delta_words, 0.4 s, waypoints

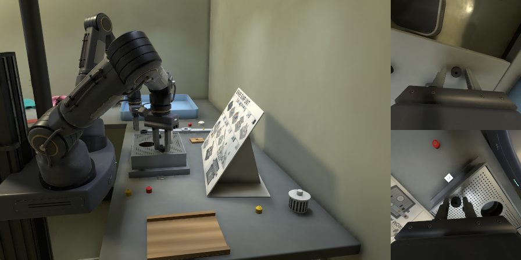R -112 357 930, 1 100 0, -89 1 46, 33. L -304 435 1423, 0 100 0, -34 0 94, 45. Base. Camera 451, 0 30 95, 100 -1 0

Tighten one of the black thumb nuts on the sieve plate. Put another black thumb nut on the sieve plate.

R right 0 tipaway 0 close 33 L right 0 tipaway 0 close 40 B500500500
